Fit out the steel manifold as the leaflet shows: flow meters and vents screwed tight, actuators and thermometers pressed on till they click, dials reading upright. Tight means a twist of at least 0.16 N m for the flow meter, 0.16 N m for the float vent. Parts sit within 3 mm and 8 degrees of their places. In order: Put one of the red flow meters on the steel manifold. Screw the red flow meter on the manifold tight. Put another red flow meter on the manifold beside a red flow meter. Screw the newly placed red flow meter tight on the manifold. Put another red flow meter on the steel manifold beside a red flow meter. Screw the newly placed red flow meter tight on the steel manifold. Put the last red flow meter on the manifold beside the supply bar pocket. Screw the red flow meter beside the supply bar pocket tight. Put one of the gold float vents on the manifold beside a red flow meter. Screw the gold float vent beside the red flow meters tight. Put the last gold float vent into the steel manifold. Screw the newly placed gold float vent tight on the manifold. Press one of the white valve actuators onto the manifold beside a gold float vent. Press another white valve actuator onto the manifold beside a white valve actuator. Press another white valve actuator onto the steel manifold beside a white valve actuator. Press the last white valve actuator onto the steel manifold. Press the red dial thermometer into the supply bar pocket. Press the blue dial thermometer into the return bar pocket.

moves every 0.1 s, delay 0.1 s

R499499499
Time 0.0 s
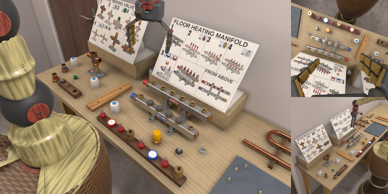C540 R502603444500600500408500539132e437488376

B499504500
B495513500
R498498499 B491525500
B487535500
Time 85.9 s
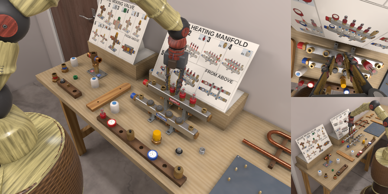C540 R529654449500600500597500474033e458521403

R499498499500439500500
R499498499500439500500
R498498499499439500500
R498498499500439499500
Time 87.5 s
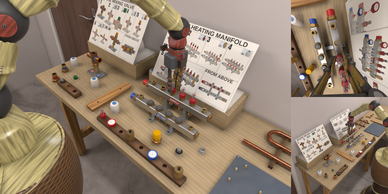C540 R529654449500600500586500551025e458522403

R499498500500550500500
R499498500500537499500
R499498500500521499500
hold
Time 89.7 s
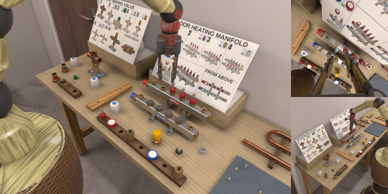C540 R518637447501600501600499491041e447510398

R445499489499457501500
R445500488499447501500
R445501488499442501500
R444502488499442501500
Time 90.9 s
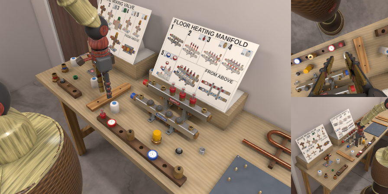C540 R455649434501600500445501583042e413496386

R483533496500443500500
R492526498500445500500
R497516498500455500500
R499509498500469501500
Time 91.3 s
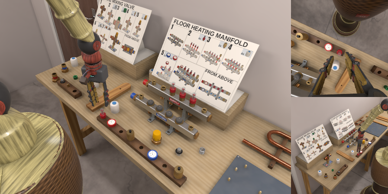C540 R448661433501600499402501520042e416500392

R499503499501484500500
hold
R500498499500499500500
hold
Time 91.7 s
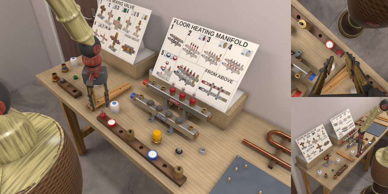C540 R448663433500600500400500500042e417502394

hold
R500499499
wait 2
R500499498
hold
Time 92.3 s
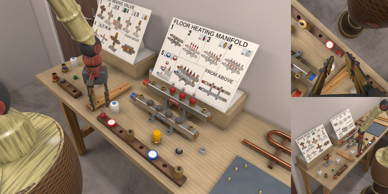C540 R448663433500600500400500500042e417502394

hold
hold
R501510498
R501521498
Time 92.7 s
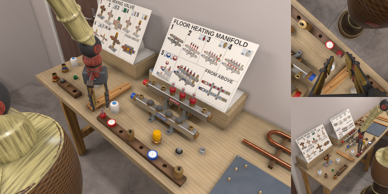C540 R448663433500600500400500500042e417502394

R501532498
R501534500
R500528498
R500517499501500499460
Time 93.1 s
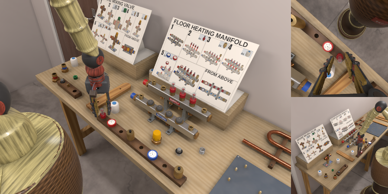C540 R449677433500600499400500500042e424509401

R499506498501500499460
R499502499501500500460
hold
R500499499500500500463
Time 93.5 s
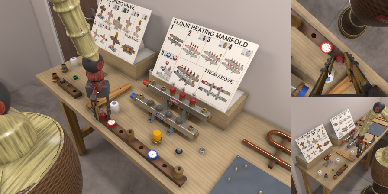C540 R449680433500600500400500500034e426512404

hold
hold
hold
hold
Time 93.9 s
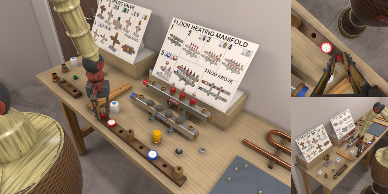C540 R449680433500600500400500500025e426512404

R500490499
R500479499
R502461500500498500500
R506449501500493500500
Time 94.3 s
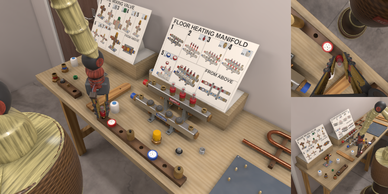C540 R449675433500600500400500500025e424510402

R518443506500481500500
R531447511499469500500
R546457517499461500500
R556468520499457500500
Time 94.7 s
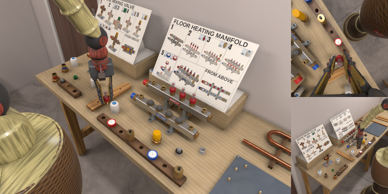C540 R457654436501600501405501469025e417499390

R561478521499455500500
R563484521500455499500
R562489521500455499500
R562491521500455499500
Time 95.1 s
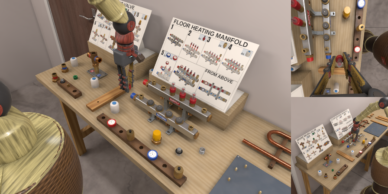C540 R482646445499600500440499420025e426501393

R561494522500455498500
R559497521501456498500
R550499518501456499500
R539500514501457499500
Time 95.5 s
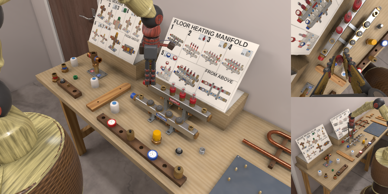C540 R506644453499600500499500400025e440509400

R524502509501465498500
R511504504501476498500
R502503501500488499500
hold
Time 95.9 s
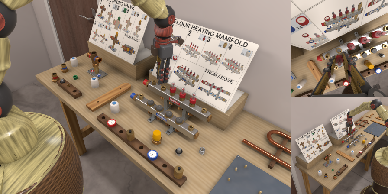C540 R516646456500600500542500409025e448515404

hold
hold
Re504498504
hold
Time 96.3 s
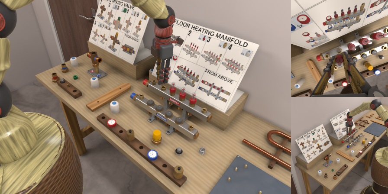C540 R516646457500600500542500409025e448515404

hold
R501499501
R504500502
R506503503
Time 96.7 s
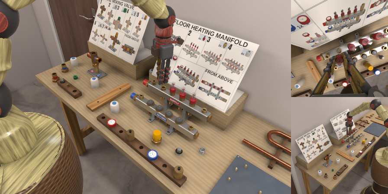C540 R516647457500600500542500409025e448514405

R507505504
R505507503
R504506502
R500507500
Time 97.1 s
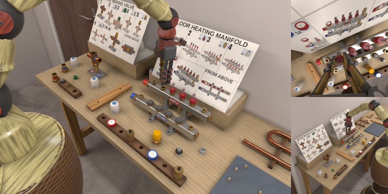C540 R519649459500600500542500409025e451517406

R499506499
R498505499
R499504499
R499504500
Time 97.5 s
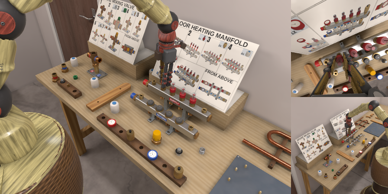C540 R520653459500600500542500409025e452519407

R499504500501504500500
R499502499501525500500
R499501499500548500500
R499501499500561500500
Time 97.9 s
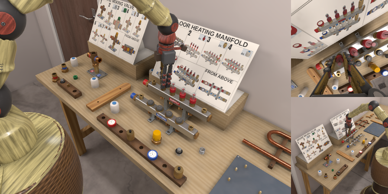C540 R520654459500600500522500402025e453520408

R499501499500564500500
R499501499500565500500
R499501499500565500500
R499501499500565500500
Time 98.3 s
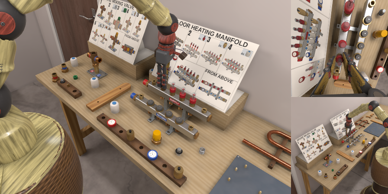C540 R520654458500600500438500421025e453520408

R499501499500565500500
R499501499501565500500
R499501499501564500500
R499501500500564500500
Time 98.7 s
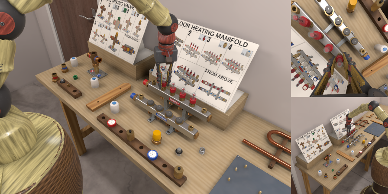C540 R519654458500600500400500499025e453520408

R499501500500565500500
R499501500501565500500
R499501500501565500500
R499500500501565500500
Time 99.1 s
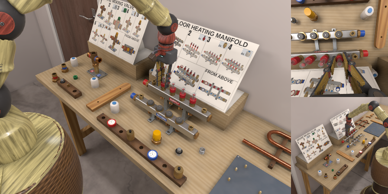C540 R519654458500600500437500577025e453520408

R499500500501565500500
R499500500501565500500
R499499500501565500500
R500499500501565500500
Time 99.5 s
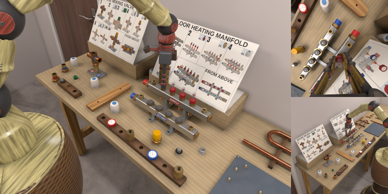C540 R519654458500600500532500595025e453520408

R500499500501565499500
R500498500501565499500
R500498500501565499500
R500498500501564499500
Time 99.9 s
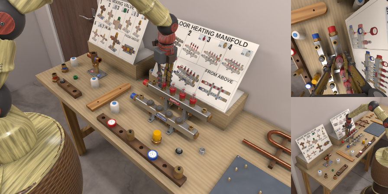C540 R519654459500600500590500544025e453520408

R500497500501564499500
R500497499501564499500
R500497499500561499500
R500497499500540499500
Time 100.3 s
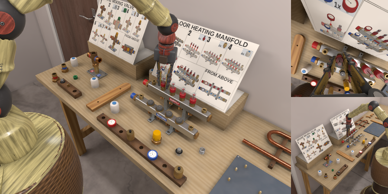C540 R519654459500600500591500458025e453520408

R500497499500517499500
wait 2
R500497499500500499510
R500497499500500499509
hold
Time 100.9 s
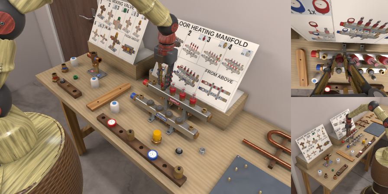C540 R519654459500600500577500437025e453520408

hold
hold
hold
R497498500500495500500
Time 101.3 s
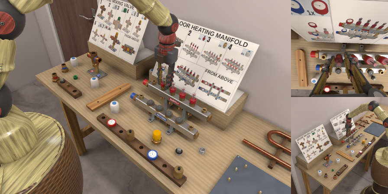C540 R520654458500600500577500437034e453520407

R498498500500475500500
R498498499500453500500
R499497499500440500500
R498497499500437500500
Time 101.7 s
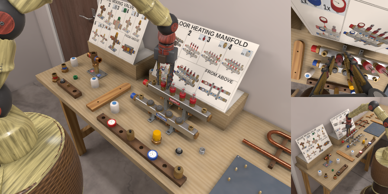C540 R520654459500600500594500465034e453520408

R498497499500436500500
R498498499500436500500
R499498499500436499500
R499498499500437499500
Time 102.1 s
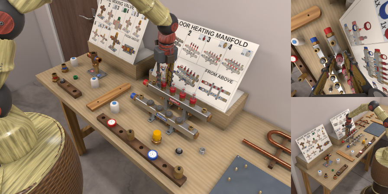C540 R519654459500600500586500550034e453520407

R498498499500437500500
R498498499499437500500
R499498499499436500500
R498498500500436500500
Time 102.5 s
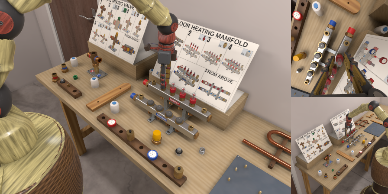C540 R519654458500600500516500599034e452520407

R499498500500437500500
R499498499500437499500
R499498499500437499500
R498498499500436500500
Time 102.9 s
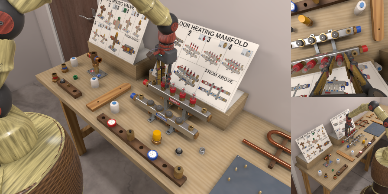C540 R520654458500600500433500575034e452520407

R498498499500436500500
R499498499500437500500
R499498500500437499500
R499498500500437499500
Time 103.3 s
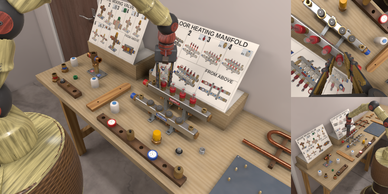C540 R519654458500600500400500495034e452520407

R498498499500436499500
R498498499499436500500
R498499499499437500500
R499499500500437500500
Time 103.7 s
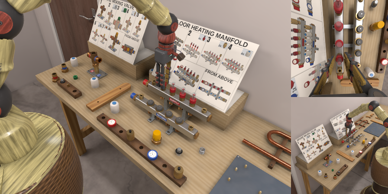C540 R519654458500600500441500419034e452520407

R499498500500437500500
R499498499500440499466
R498498499500458499500
R498498499500479500500
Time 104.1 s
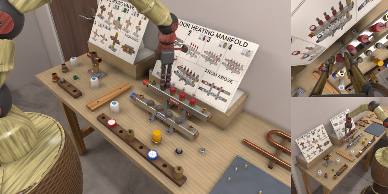C540 R520654459500600500523500403034e452520407

hold
R499498499500503500500
R499499499501525500500
R499499499501548500500
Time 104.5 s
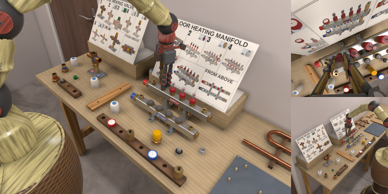C540 R519654459500600500537500407026e452520407

R499499499500561500500
R499498499500563500500
R499498499500564500500
R499498499500564500500
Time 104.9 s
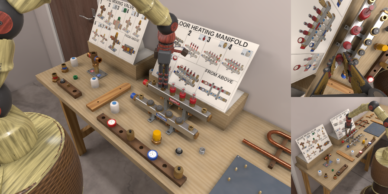C540 R519654459500600500467500406025e452520407

R498498499501564500500
R498498499501564500500
R499498499501564500500
R499498499500563500500
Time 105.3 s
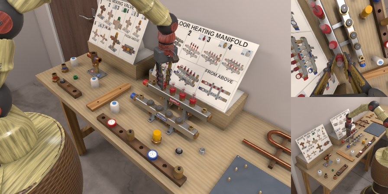C540 R519654458500600500406500467025e452520407

R499498499501563500500
R498498499501564500500
R499498499501564500500
R499498499500564500500
